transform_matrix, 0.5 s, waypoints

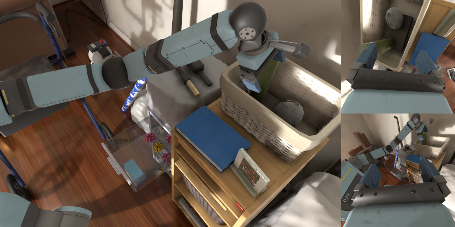R 595 -94 921, -5 100 -7, 100 4 -7, 94. L 807 498 737, 47 11 -88, -55 -74 -39, 94. Camera 626 -12 1190, -8 60 -79, 99 13 -1
right matrix: 0.066 0.997 -0.047 0.595 0.073 0.042 0.996 -0.094 0.995 -0.069 -0.070 0.921; gripper: 0.094
left matrix: 0.695 -0.545 0.468 0.807 -0.659 -0.743 0.114 0.498 0.286 -0.388 -0.876 0.737; gripper: 0.094

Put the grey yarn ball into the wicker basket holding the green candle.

done
